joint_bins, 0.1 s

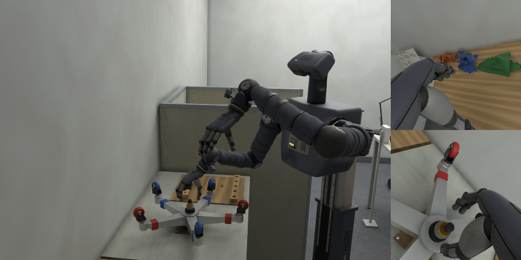R joints -7 33 0 123 14 -79 35, 444 -341 909, 0 0 -100, 95 -31 0, 65, tips 15 8 124, 24 88 126, 6 89 125, -10 40 66, -21 39 60. L joints 103 32 -73 103 71 -98 66, 546 95 1280, 0 0 -100, -100 0 0, 96, tips 15 12 123, 21 -106 124, 4 -106 125, -13 -107 122, -28 -104 102. Torso joints 791. Base. Camera 1134 1150 1672, -42 -87 -26, -90 43 0

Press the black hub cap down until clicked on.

128 128 128 127 127 130 128 131 128 130 128 128 125 128 128 125 128 128 128 128 128 128 128 128 128 128 128 128 128 128 255 128 128 128 128 128 128 128 128 128 128 128 128 128 128 128 128 128 128 128
